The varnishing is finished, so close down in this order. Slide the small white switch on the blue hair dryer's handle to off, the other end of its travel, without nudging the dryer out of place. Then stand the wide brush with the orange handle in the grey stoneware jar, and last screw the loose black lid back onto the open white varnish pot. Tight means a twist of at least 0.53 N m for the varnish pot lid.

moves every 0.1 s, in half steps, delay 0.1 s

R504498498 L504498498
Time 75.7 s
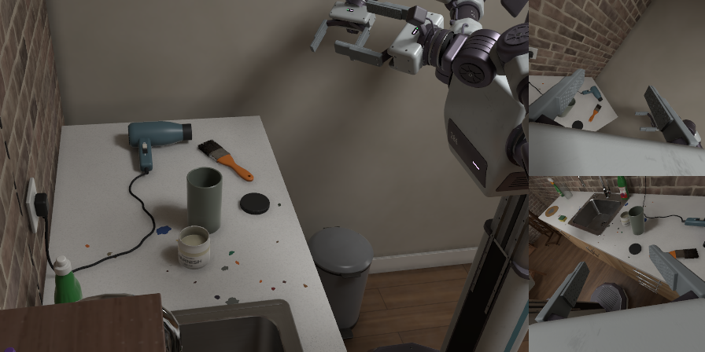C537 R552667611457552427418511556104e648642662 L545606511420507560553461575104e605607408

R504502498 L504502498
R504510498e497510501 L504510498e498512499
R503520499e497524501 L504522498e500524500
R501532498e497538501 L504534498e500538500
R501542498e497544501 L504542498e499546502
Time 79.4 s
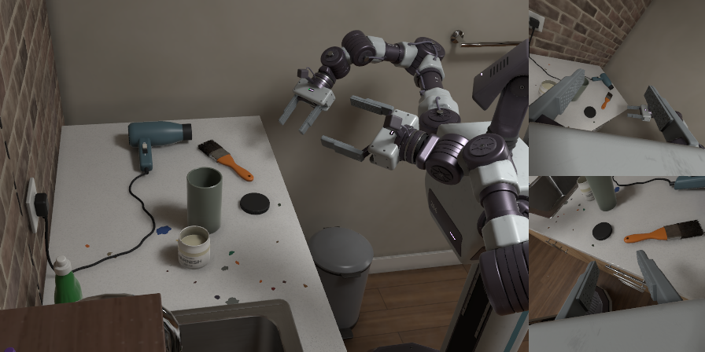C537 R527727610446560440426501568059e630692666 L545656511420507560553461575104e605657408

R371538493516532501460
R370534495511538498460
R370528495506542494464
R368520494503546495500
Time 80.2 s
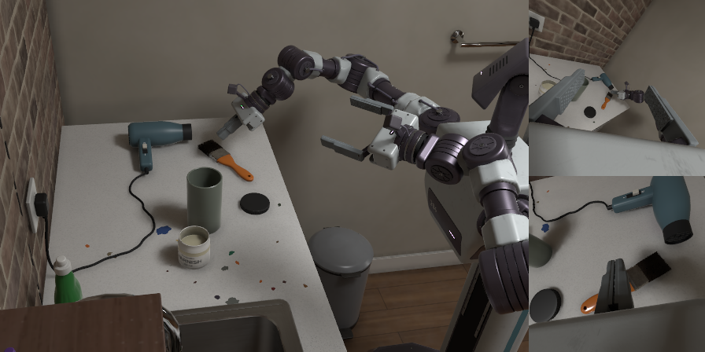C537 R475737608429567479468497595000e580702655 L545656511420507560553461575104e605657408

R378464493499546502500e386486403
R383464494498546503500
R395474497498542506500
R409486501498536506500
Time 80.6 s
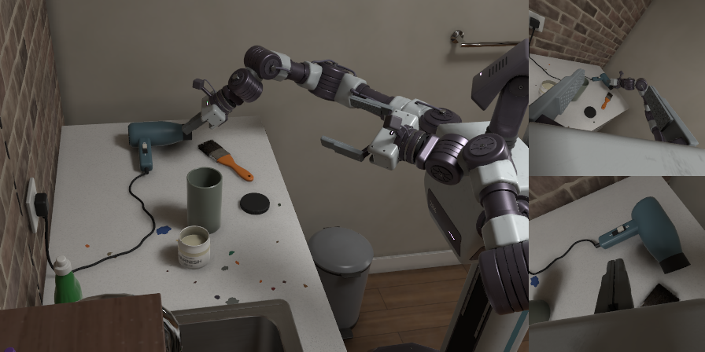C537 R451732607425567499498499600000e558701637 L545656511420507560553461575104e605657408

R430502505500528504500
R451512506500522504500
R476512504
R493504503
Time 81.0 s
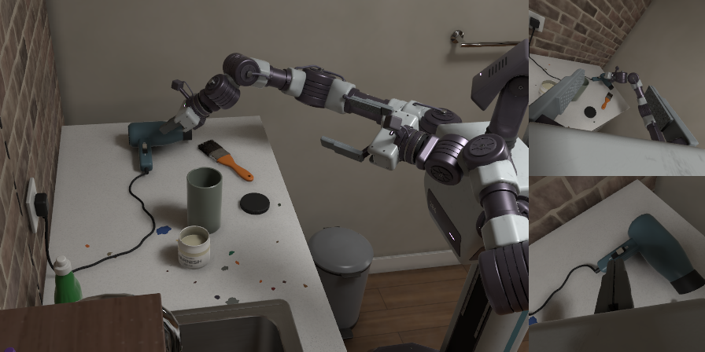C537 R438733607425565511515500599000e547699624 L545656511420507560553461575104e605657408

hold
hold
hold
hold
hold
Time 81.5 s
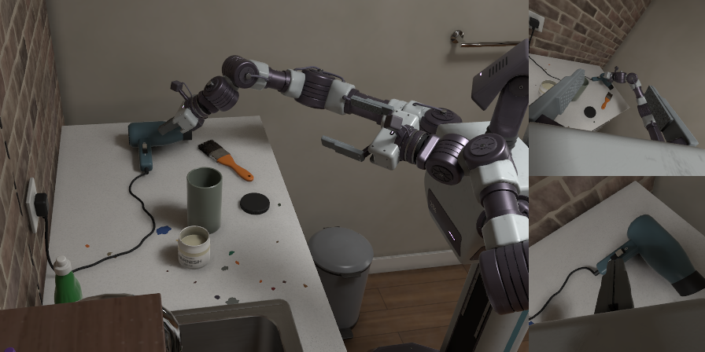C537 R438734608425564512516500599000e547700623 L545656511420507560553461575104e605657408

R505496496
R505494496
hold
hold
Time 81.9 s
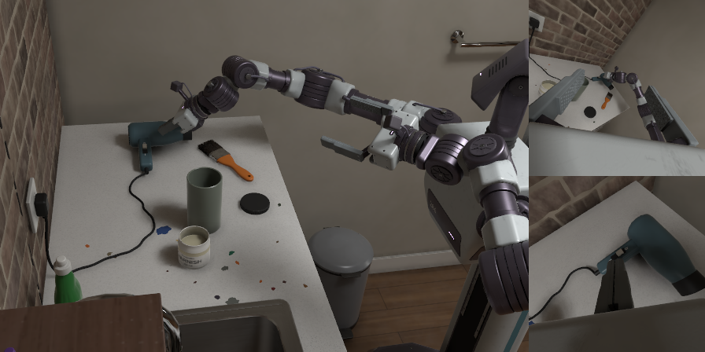C537 R438733607425564512516500599000e547700623 L545656511420507560553461575104e605657408

hold
R484510502
R465522506
R451532509
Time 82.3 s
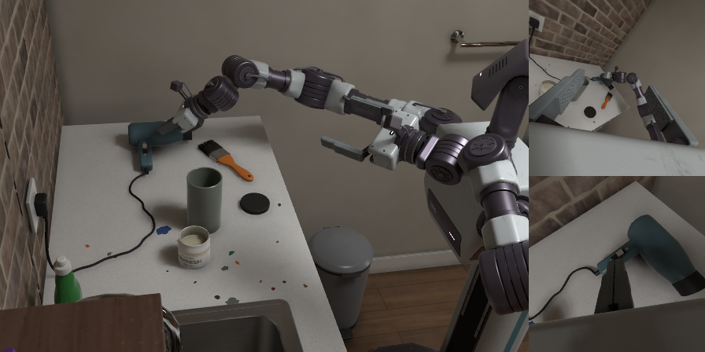C537 R437734607424564512516500599000e547699622 L545656511420507560553461575104e605657408

R451532509
R460532507501500503500
R470528507
R481526504
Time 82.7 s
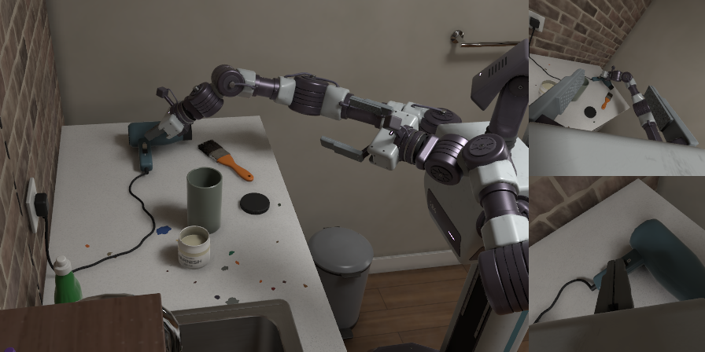C537 R427741609425565512516500599000e542700614 L545656511420507560553461575104e605657408

R489520502
R497512501
hold
hold
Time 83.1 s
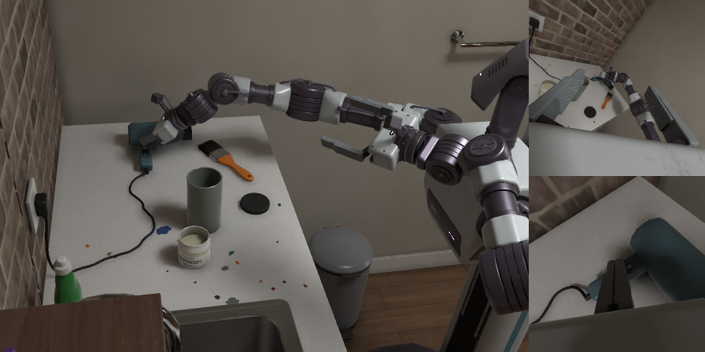C537 R424745610424564512516500599000e540702609 L545656511420507560553461575104e605657408

hold
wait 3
R507498497
hold
hold
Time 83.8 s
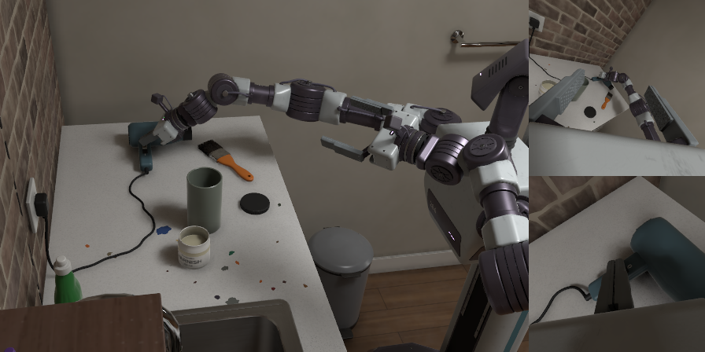C537 R424745610424564512516500599000e540702610 L545656511420507560553461575104e605657408

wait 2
R503502499
R503506499
R503508499
R506506499
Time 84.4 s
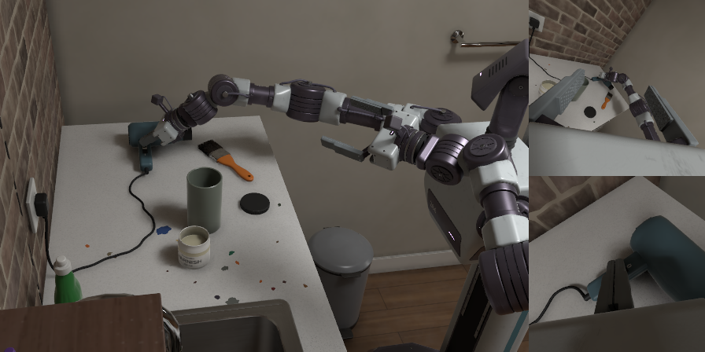C537 R424746610424564512516500599000e540702610 L545656511420507560553461575104e605657408

hold
hold
R504506498
R506506494
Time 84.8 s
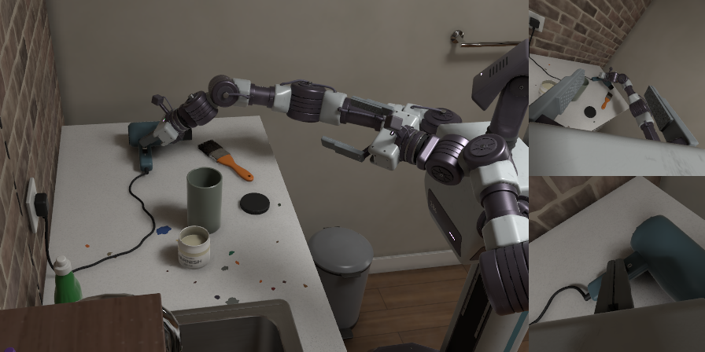C537 R424746610424563512516500599000e541703610 L546656511420507560553461575104e605657408

R506506490
R506508490
R506506490
R508506488
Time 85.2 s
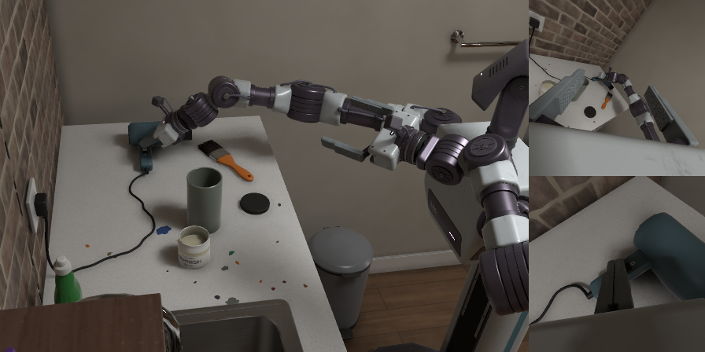C537 R424746608424563512516500599000e541703610 L546656511420507560553461575104e605657408

R508506488
R506506490
R505506492
R505506492
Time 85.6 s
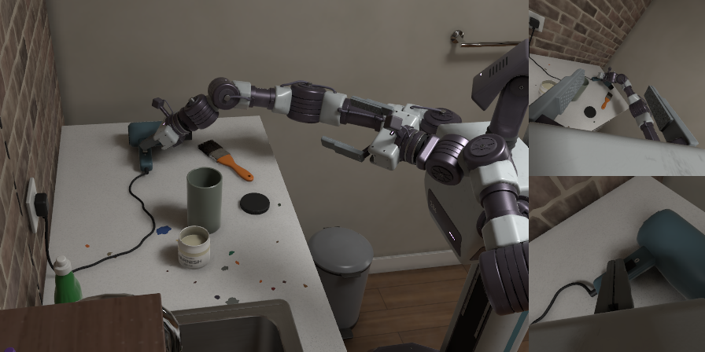C537 R425747607424563512516500599000e541704610 L545656511420507560553461575104e605657408

hold
hold
hold
R511482498499502497500
R519466496498504496500
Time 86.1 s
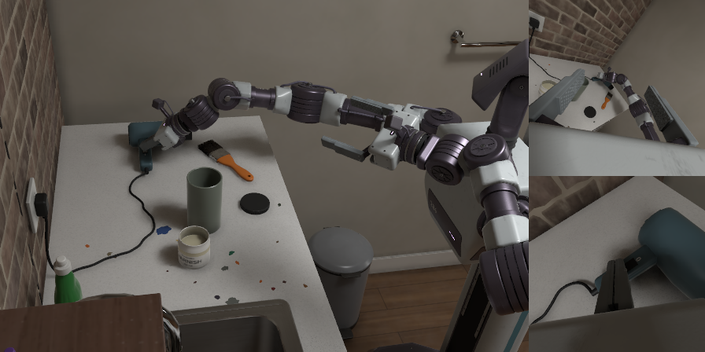C537 R425747606424563512516500599000e541704610 L546656511420507560553461575104e605657408

R537444495493508496500
R557442496489514491500
R583442496487520487500
R602454497486522484540
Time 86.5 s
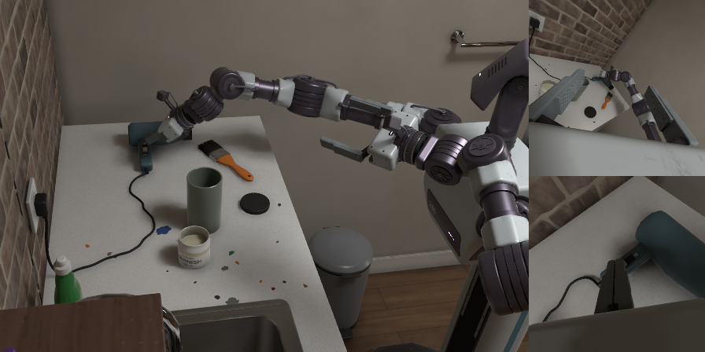C537 R431739605427567514521503598000e542700614 L545656511420507560553461575104e605657408

R599470497490520486540
R584482499492518490540e508482517
R571490496494516491540e511456516
R574492495494516491538e521426523
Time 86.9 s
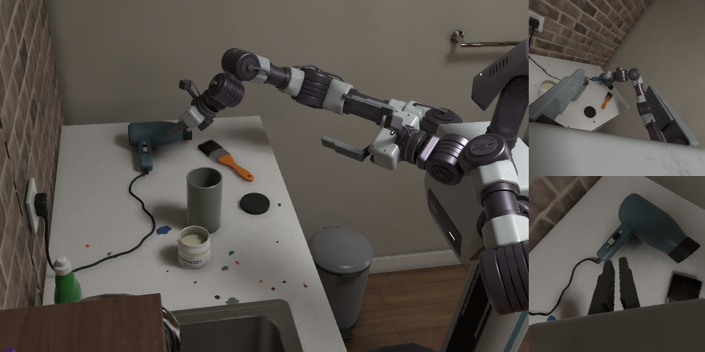C537 R448732605434573518534508594014e545697619 L546656511420507560553461575104e605657408

R585494493497518491500e528406520
R597500493498520489500e530402512
R605504489499524490500e528398497
R615510481501528491500e523392475
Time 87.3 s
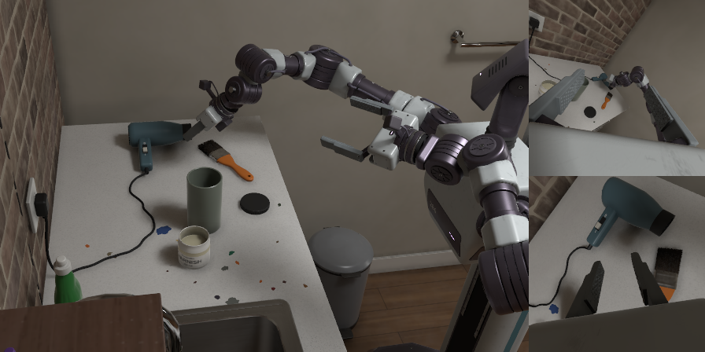C537 R463731603440576523545509589050e550681624 L545656511420507560553461575104e605657408

R622516474504532491500e517392451
R623522467507534493500e508402429
R612528470509532494500e497422415
R594532475509528497500e491444411
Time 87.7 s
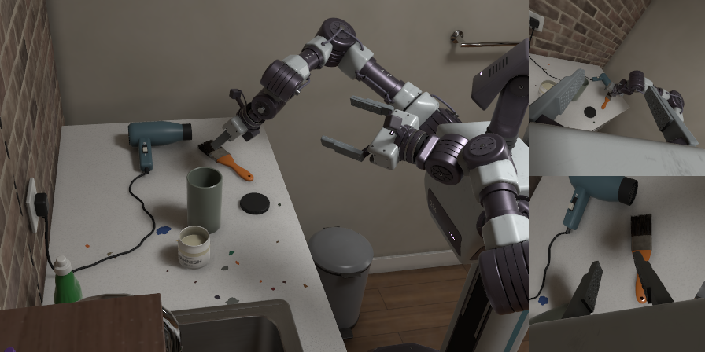C537 R485735598449578535561505579052e555661618 L545656511420507560553461575104e605657408

R571538486508524498500e485464416
R543542496507520500500e480484428
R521536504506514499500e482496446
R508520505503508499500
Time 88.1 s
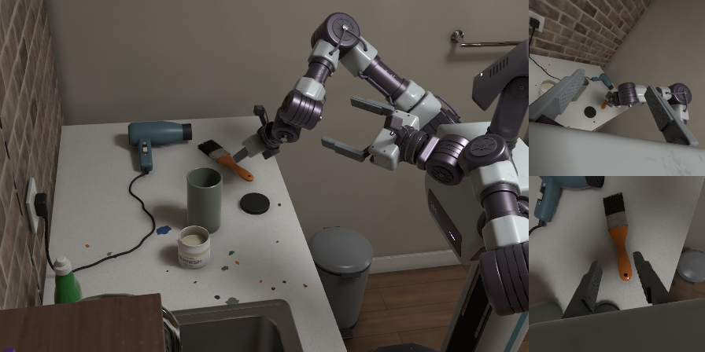C537 R499742595456576547573501568052e553653603 L546656510420507560553461575104e605657408

hold
hold
R503498499
hold
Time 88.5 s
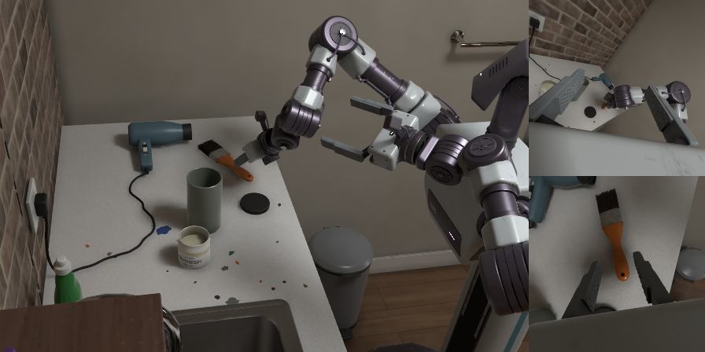C537 R500745596457576550576500565052e552653599 L545656511420507560553461575104e605657408

R498506503500500500494
R490518515
R485530524
R483538527
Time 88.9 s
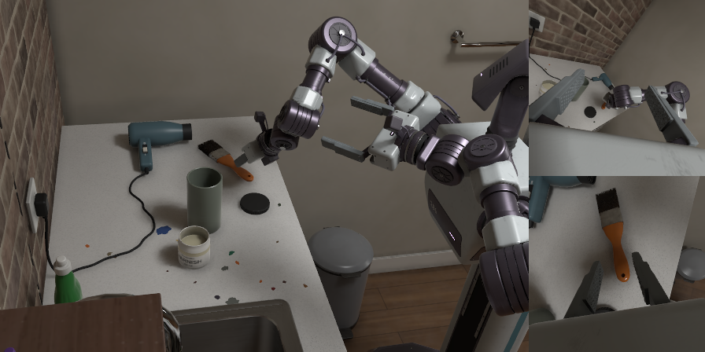C537 R499746596458576550576500565046e551654600 L545656510420507560553461575104e605657408

R485538524
R489536517
R494530510
R498526503
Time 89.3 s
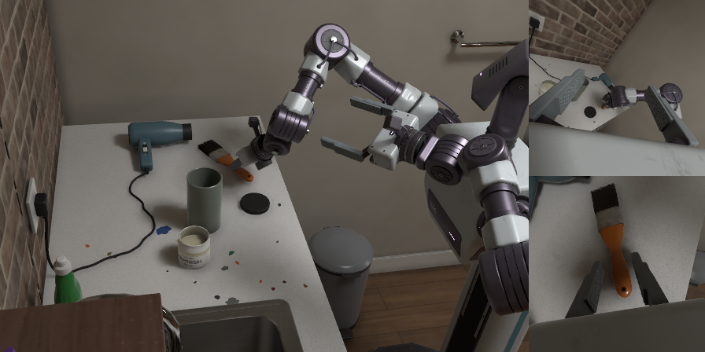C537 R496753601458576550576499565046e548660602 L545656511420507560553461575104e605657408

R501518503
R502508501
hold
hold
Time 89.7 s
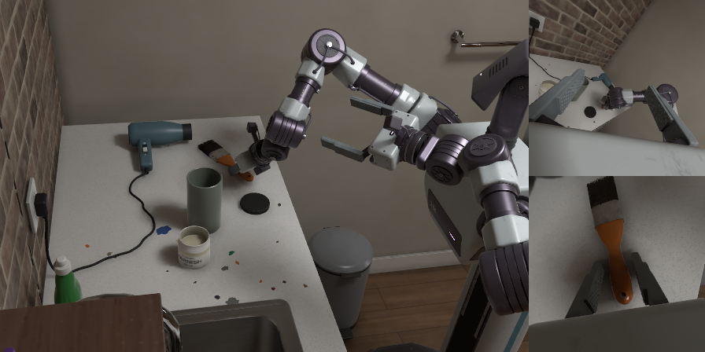C537 R495758602458576550576500565046e547663603 L545656511420507560553461575104e605657408

R503498499500498500460
R503498499500498500460
R502498501500500500460
R502498501500500500460
R503498499500500500466
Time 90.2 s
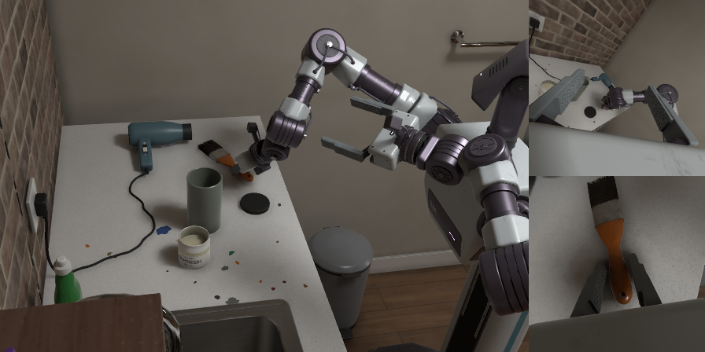C537 R495758602457576549575500566034e547663603 L545656511420507560553461575104e605657408

hold
hold
hold
hold
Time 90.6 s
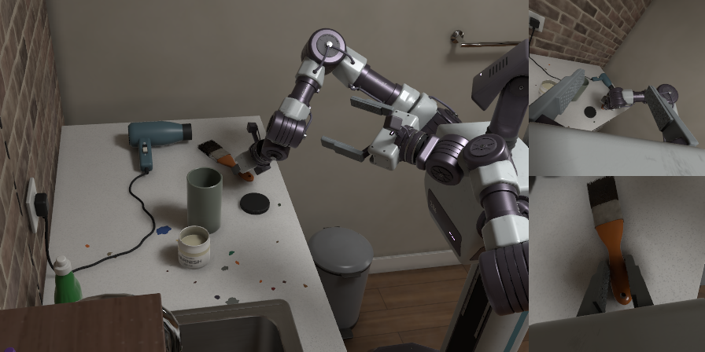C537 R495758602457576549575500566027e547663603 L545656511420507560553461575104e605657408

hold
hold
R502498501
R501498503
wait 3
R503478499496502502500
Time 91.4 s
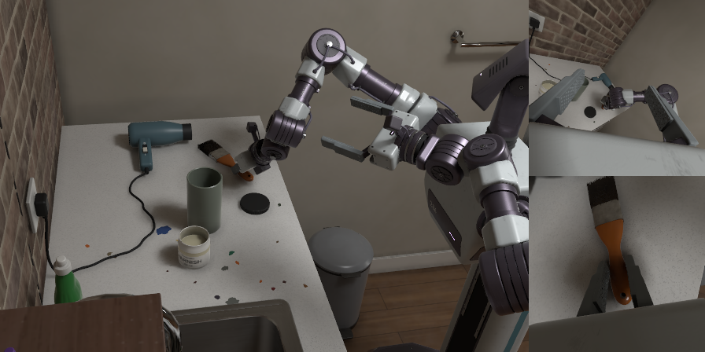C537 R495758602457576549575500566027e547663603 L545656511420507560553461575104e605657408

R501454498492504505500e522470514
R498426492477510514500e541456540
R497412486462518523500e554456561
R493402474448526529500
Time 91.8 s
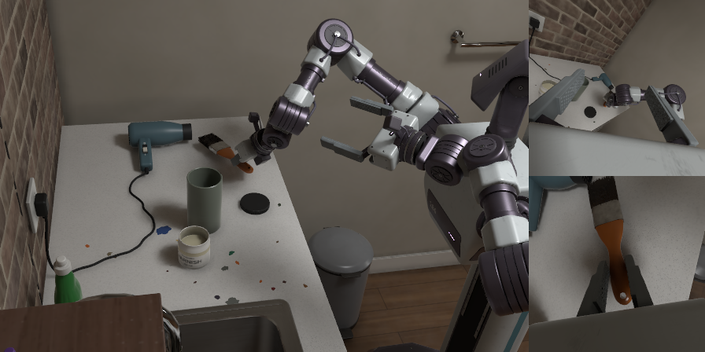C537 R494748601455578544578510562027e551658607 L545656510420507560553461575104e605657408

R489402462444528528500
R484404451443528525500
R482406443443528523500
R482408436440528519500
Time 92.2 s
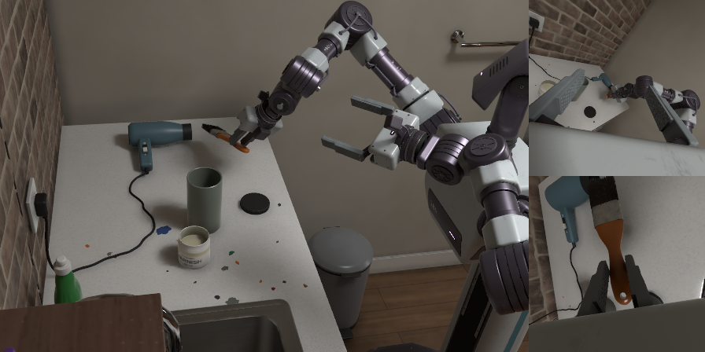C537 R492730593447582523582544536027e563651620 L546656511420507560553461575104e605657408

R482410432437528517500e528490523
R481412430438528512500
R480412428437528509500
R481412426437528505500
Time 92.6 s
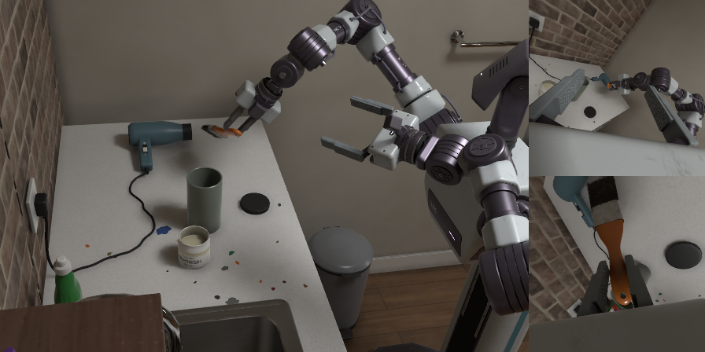C537 R488712580441581499581559497027e569649625 L545656511420507560553461575104e605657408

R481414426437526502500
R481414426436526499500
R480414423436524497500e493500493
R481414422436524492500e490498486
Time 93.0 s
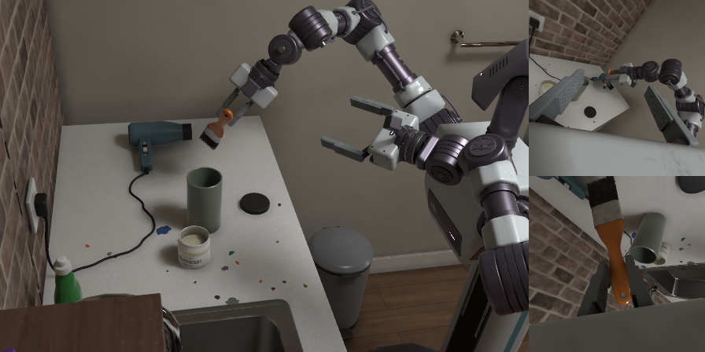C537 R484696566439575476577549459027e569650626 L545656511420507560553461575104e605657408

R481414422437522488500e485502483
R483420423438520486500e480506480
R484430428443516485500
R487452442454512487500
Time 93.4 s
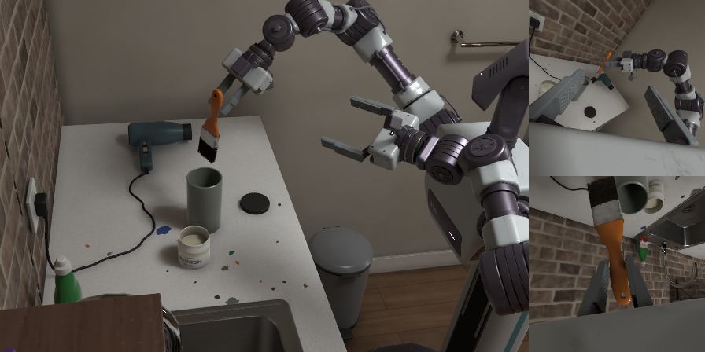C537 R480680551440566455571519433027e567649623 L545656511420507560553461575104e605657408

R491472454466508490500
R497490475482504495500
hold
R503498499497500501500
